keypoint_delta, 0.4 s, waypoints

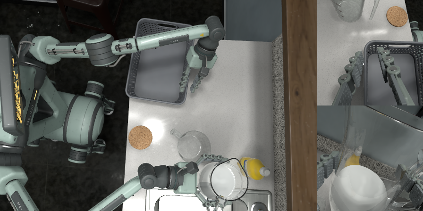R 206 783 -114, 96 25 -9, -2 -26 -97, 108. L 109 900 198, -23 82 -53, -96 -28 -1, 29. Camera 1066, 0 99 14, 100 0 0

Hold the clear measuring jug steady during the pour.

R466520455504504472494490497 L502524457482492504481483478
